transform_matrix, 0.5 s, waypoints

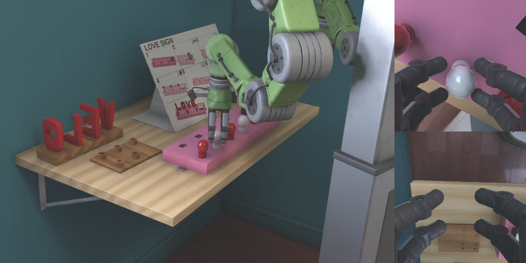R 405 -408 175, 0 0 -100, -35 94 0, 30, tips 18 -23 146, 18 23 147, -18 23 146, -18 -23 147. L 369 85 73, 0 0 -100, 76 -64 0, 26, tips 18 21 147, 18 -21 147, -18 -21 147, -18 20 147. Base. Camera -723 1114 732, 69 -60 -40, -64 -76 4
right matrix: -0.937 -0.350 0.001 0.405 -0.350 0.937 -0.002 -0.408 0.000 -0.002 -1.000 0.175; gripper: 0.030; thumb: 0.018 -0.023 0.146; index: 0.018 0.023 0.147; middle: -0.018 0.023 0.146; ring: -0.018 -0.023 0.147
left matrix: 0.645 0.764 0.000 0.369 0.764 -0.645 0.002 0.085 0.002 -0.001 -1.000 0.073; gripper: 0.026; thumb: 0.018 0.021 0.147; index: 0.018 -0.021 0.147; middle: -0.018 -0.021 0.147; ring: -0.018 0.020 0.147
base: 0.000 0.000 0.000

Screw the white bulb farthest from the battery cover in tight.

right index: 0.018 0.022 0.147; ring: -0.018 -0.024 0.146
left matrix: -0.140 0.990 -0.001 0.369 0.990 0.140 0.002 0.085 0.002 -0.001 -1.000 0.074
